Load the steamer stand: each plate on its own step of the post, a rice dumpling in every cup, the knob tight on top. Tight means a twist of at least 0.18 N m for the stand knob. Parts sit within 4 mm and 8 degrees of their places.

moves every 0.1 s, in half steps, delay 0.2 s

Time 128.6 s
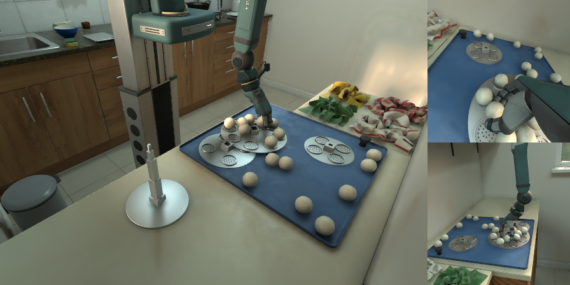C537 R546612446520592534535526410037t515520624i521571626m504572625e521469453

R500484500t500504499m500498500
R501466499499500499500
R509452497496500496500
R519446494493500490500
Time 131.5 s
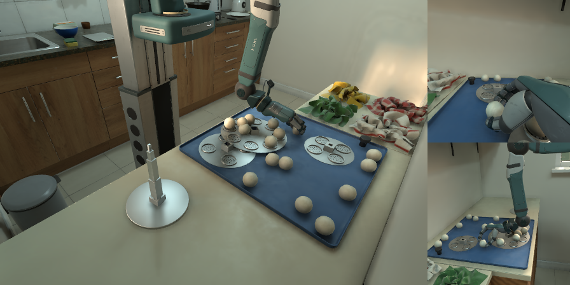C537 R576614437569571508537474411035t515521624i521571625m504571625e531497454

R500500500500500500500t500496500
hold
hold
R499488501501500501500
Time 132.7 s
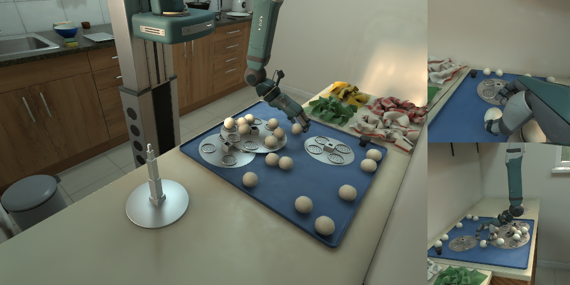C537 R577609437548586518545493411048t515515624i521578625m504579625e528479457

R509494492507490531500
R507494493507488531500
R507494493506486530500
R509494495505484528500
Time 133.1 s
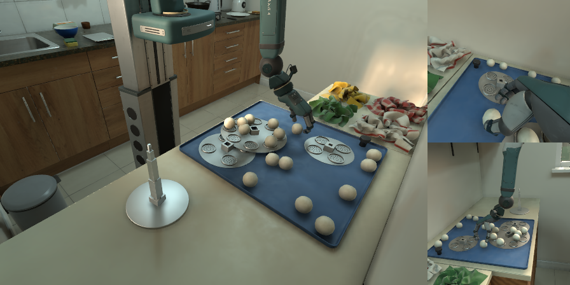C537 R578608436525593526551510414048t515515624i521578625m504579625e526473458

R509494495506482527500
R507494496505480526500
R507496496503478524500
R507498496501478518500
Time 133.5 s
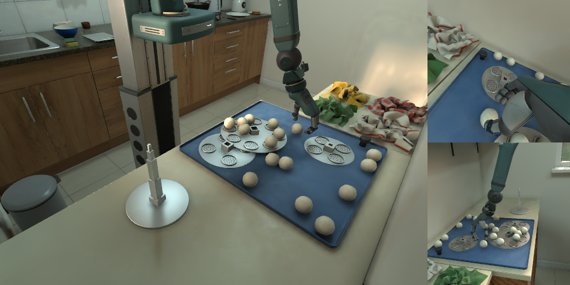C537 R579607435501595532557525422048t515515624i521578625m504579625e526472459

R503498497501482513500
R501500499501490507500
hold
hold
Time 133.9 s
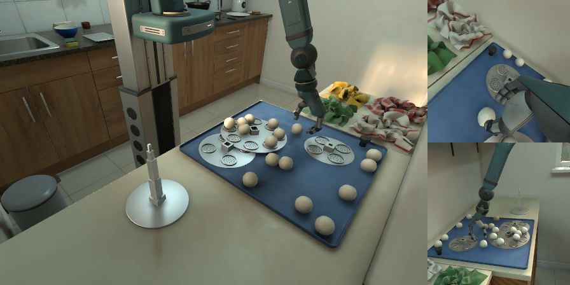C537 R579607434485594532564534431048t515515624i521578625m504579625e526473459

hold
R495512507
R492526512500498500500t500506500i500495500m500495500
R492532512
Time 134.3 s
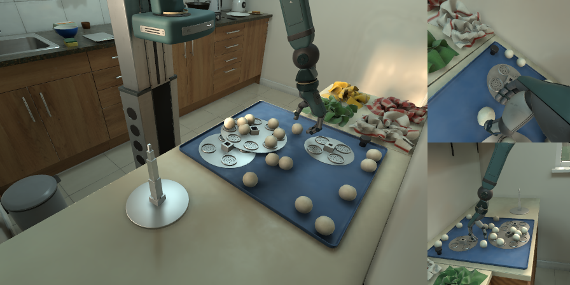C537 R579608435484593532565534432048t515515624i521578625m504579625e527474459

R493530510t500506500i500495500m500495500
R494518505t500504500i500495500m500495500
Rt500499500i500495500m500495500
Rt500498500i500501500m500495500
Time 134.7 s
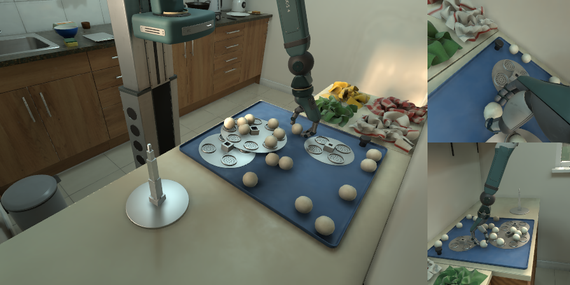C537 R578614437484593532565534432038t515520624i521573625m504573625e528477458

Rt500502500i500499500m501500500
Rt501507499i500498499
hold
R500498500m500499499
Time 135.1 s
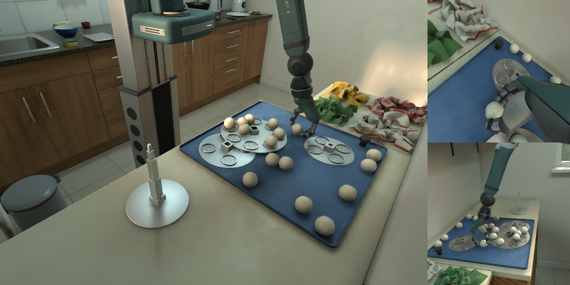C537 R578614437484593532565534432037t515520625i521571625m504572626e528478458

R500488500500504497500
R500480503500508494500t500504500
R497480506500514489500
R495488510501522483500
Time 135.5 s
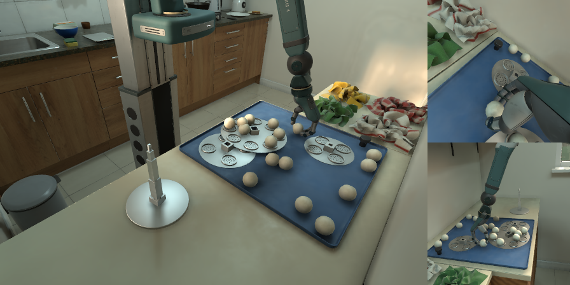C537 R578611437487594532564533430035t515521624i521571625m504572625e527475459

R497494511499524479500
R495498513498522474500
R494498514497520473500
R494498517497516473500
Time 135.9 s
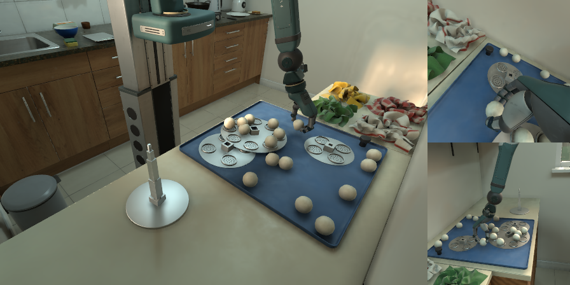C537 R578610439507594532556523420035t515522625i521571625m504572625e527472460

R495498518497514470500
R495498518496512469500
R495500518496510469500
R495500518494508467500
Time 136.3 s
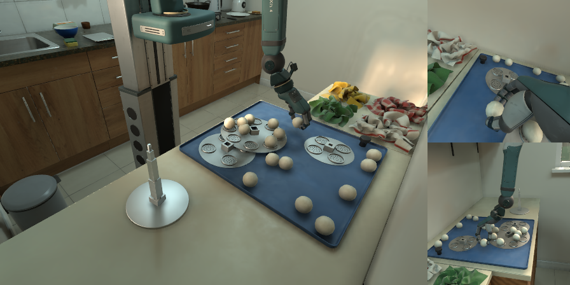C537 R577609443531591527550509414034t515522625i521571625m504572625e528474461

R497500517494506467500
R495500518494504467500
R496500520493504466500
R496500520491502467500
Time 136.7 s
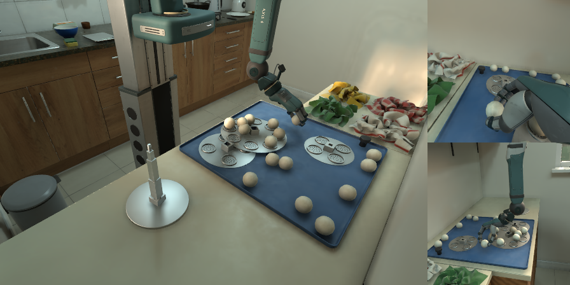C537 R577608446554582521545493411034t515522625i521571625m504572625e531481461

R496502520491500467500
R497502517491500467500
R497504517491500467500
R498506518491498470500
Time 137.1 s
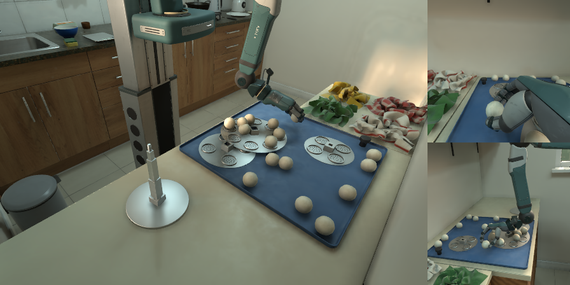C537 R577608450572567515541476412034t515522625i521571625m504572625e534494461

R500516511494498479500
R500522506498500489500
R500516503
hold
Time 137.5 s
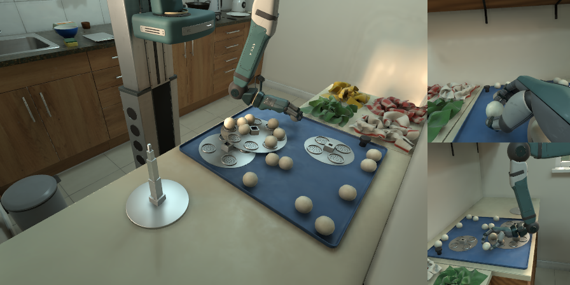C537 R577610453582556513537466413034t515522625i521571625m504572625e536506462

hold
hold
R497506500501500501500
R496512501504500502500
R494514503507502502500
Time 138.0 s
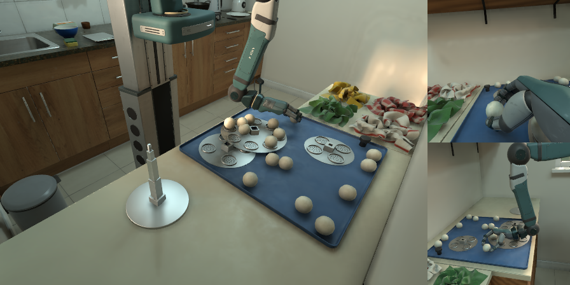C537 R577611453582555513537466413034t515522625i521571625m504572625e536507462

R496514501506502503500i500498500
R499508501503500503500t500501500i500499500
R499504501t500499500i500501500m500501500
Rt500497500i500504500m500504500
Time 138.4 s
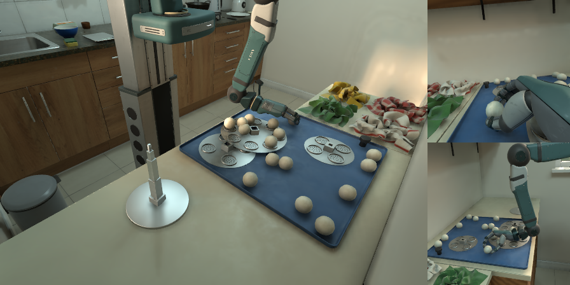C537 R576614453581556515537470412034t515522625i521571625m504572625e536509462

Rt500495500i500506500m500506500
Rt500488500i500512500m500510500
Rt500490499i500509500m500508500
Rm500506500
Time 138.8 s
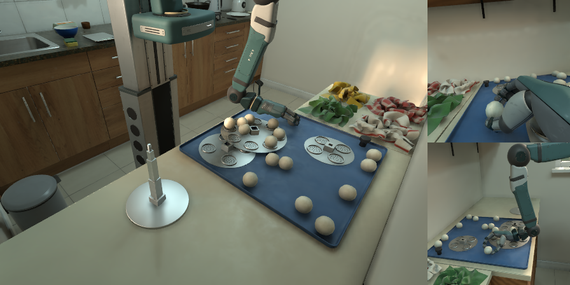C537 R576614453581557515537470412042t515518625i521575625m504576625e536509462

Rt500498500
R500498500
R499488501501500501500
R494478503500500506500t500505500i500496500m500496500
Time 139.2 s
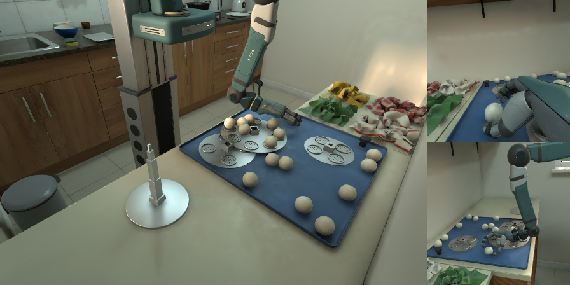C537 R576614453581557515537470412058t515510624i521583625m504583625e536509462

R487478498498498515500i500497500m500499500
R480482494499498525500i500496500m500496500
R478486491499498531500t500503500m500499500
R478488488496496534500t500501500m500498500
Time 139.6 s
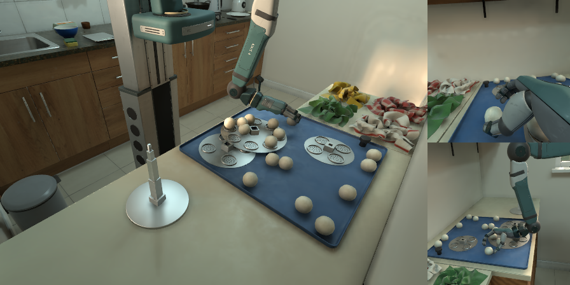C537 R574611453576563515540473412052t515514624i521580625m504581625e535499461

R478490488496494534500t500504500i500498500
R479490486495494532500t500499500i500500501m500499500
R481490488495490532500t500499500
R481490488493488531500i500501500
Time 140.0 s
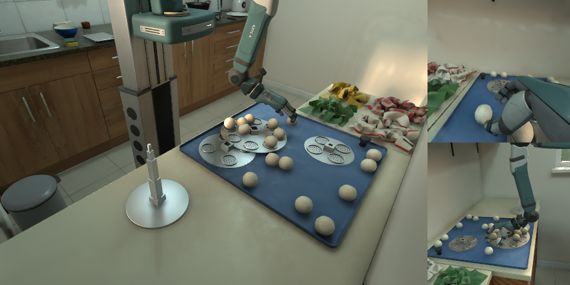C537 R568609451558580515548482414047t515516624i521578625m504579625e532485460

R479490489493488531500
R482490489492486529500
R482492489490482528500
R482492489490482528500
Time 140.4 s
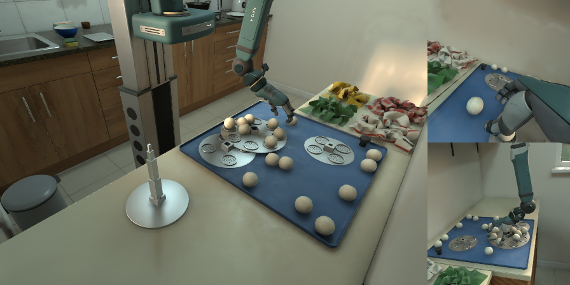C537 R563607448536592515559490420049t515515624i521578625m504579625e527474459

R483492491491480525500
R486494491491480522500
R489496491492482518500
R492496494492484512500
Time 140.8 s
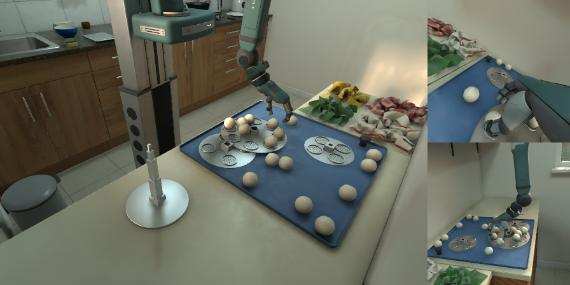C537 R558606446516598511571497430049t515515624i521579625m504579625e524467460

R494496497495490507500
hold
hold
hold
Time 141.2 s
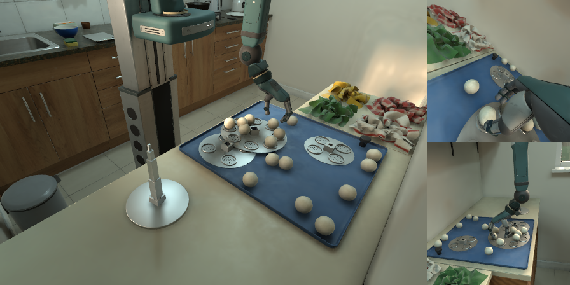C537 R556605445506599508577500437049t515515624i521579625m504579625e523465460

R500516500
R500530500t500505500i500495500m500495500
R500534500
R500532500t500505500i500495500
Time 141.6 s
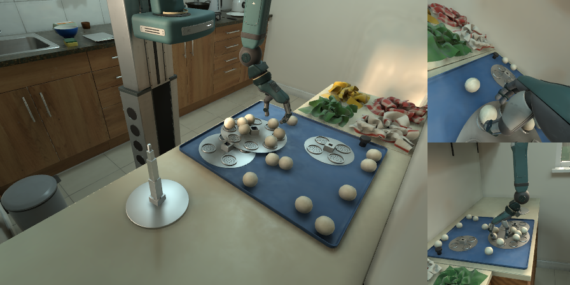C537 R556609445506599508577500437048t515515624i521578625m504578625e524469459

R500518500t500504500i500495500m500496500
Rt500504500i500495500m500496500
R500500500t500499500i500495500m500496500
Ri500501500m500496500
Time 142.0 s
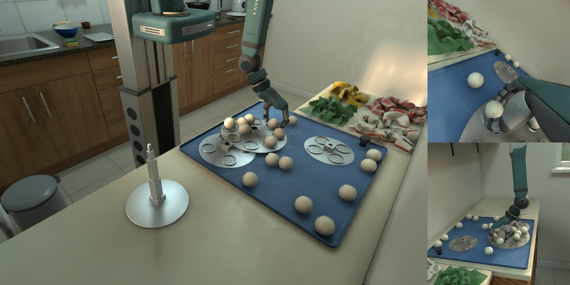C537 R556613445506599508577500437037t515520625i521572625m504572625e526473458

Ri500501500m500496500
Rm500496500
Rt500504500i500497500m500501500
Rt500506499i500496499m500501499
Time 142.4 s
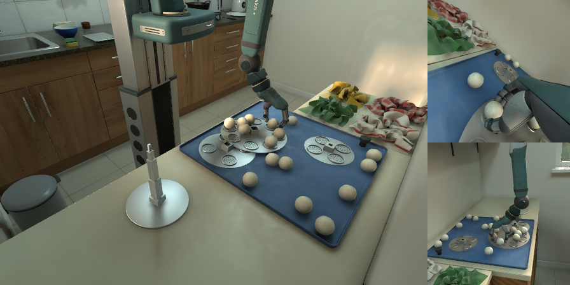C537 R556613445507599508577500437038t515518625i521572625m504569625e526473458

Rm500500499
Ri500497499
Rm500498500
Rt501504500
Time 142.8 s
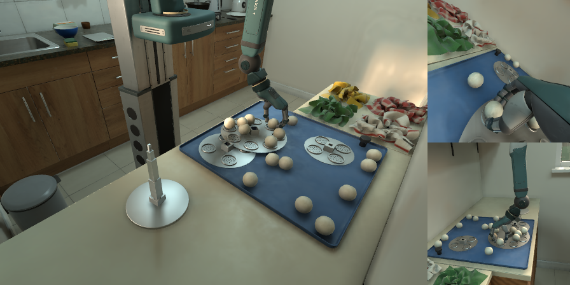C537 R556613445506599508577500437035t515520624i521570625m504570625e526473458

hold
hold
hold
R499498499
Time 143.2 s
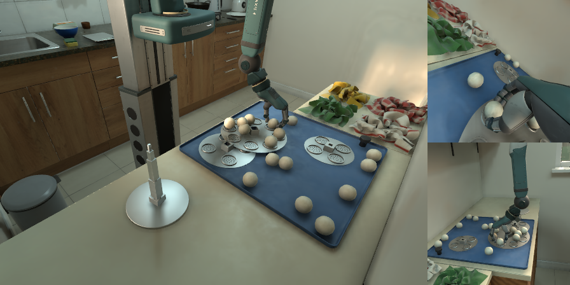C537 R556613445506599508577500437034t515520624i522570625m504569625e526473458

R499496499
R496496498500502500500
R492498497
R492500497
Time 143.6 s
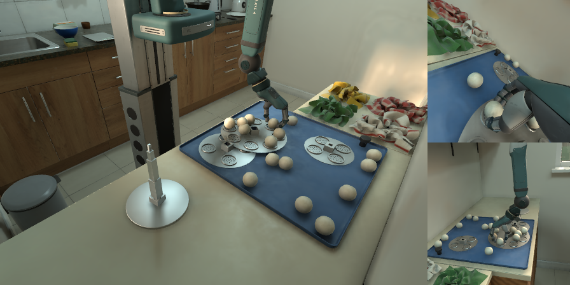C537 R556612445507599508577500436034t515521624i522570625m504569625e525472458

R496504498
hold
R499502499
Rt500501500i500499500
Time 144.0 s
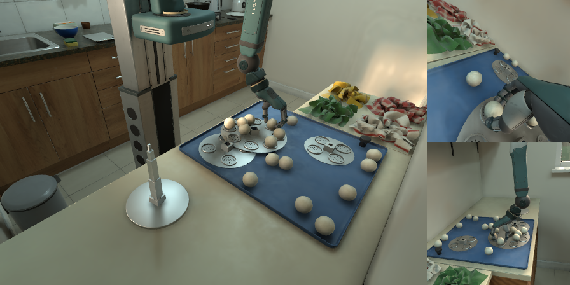C537 R555613444507599508577500436033t515521624i522570625m504569625e525473457

Rt500499500i500501500m500501500
Rt500496500i500504500m500504500
Rt500494500i500506500m500506500
Rt500494500i500507500m500508500
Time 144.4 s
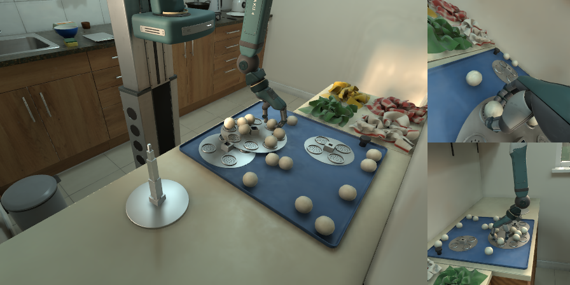C537 R555613444506599508577500436036t515520625i522571625m504570625e525473457

Rt500497500
Rm500504500
hold
hold
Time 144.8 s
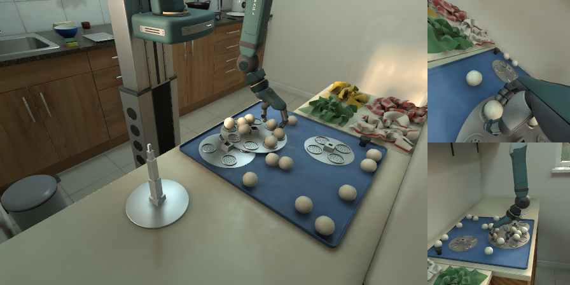C537 R555613444506599508577500436048t515515625i522578625m504578625e525473457

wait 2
R500486500
R499470501
R490452504500504497500
R480446505499506493500
